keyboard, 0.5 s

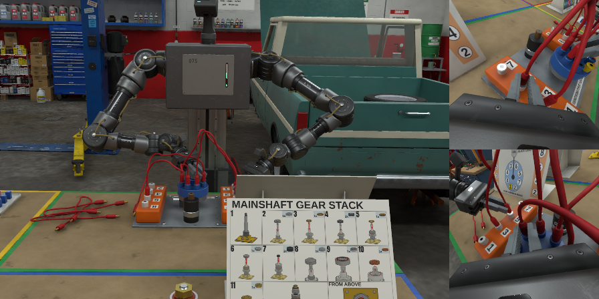R -77 558 1674, 65 43 -62, -69 0 -72, 15. L 64 593 1625, -72 52 -45, -53 -1 85, 15. Base. Camera 697, 1 26 96, 100 -2 0

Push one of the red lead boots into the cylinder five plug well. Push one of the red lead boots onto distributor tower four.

R> f9 i1 x15 L> a1 f9 w1 i1 l1 x15
